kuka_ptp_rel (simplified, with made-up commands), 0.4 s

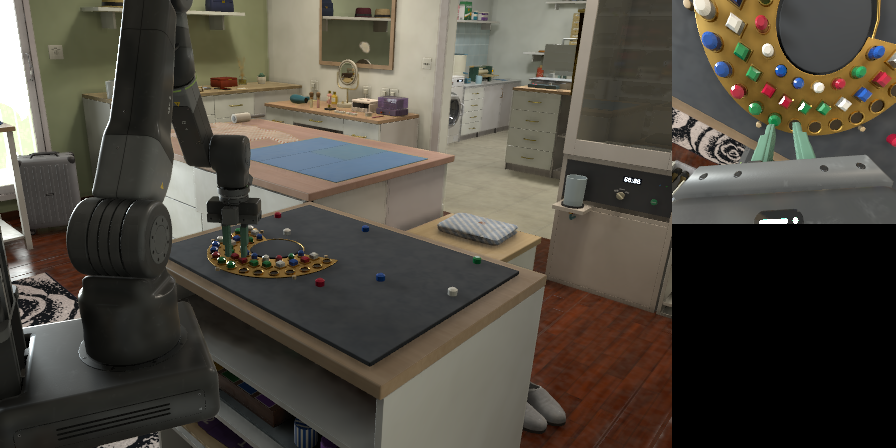R joints -61 37 108 0 35 -1, 301 306 57, 0 0 -100, 88 -47 0, 24. Torso joints 504. Base. Camera 40 -846 533, 38 86 -33, 92 -39 2

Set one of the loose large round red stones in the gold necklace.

PTP_REL {A1 12.66, A2 -1.36, A3 -0.45, A4 -0.01, A5 1.64, A6 -5.54}
GRIP(37.2)
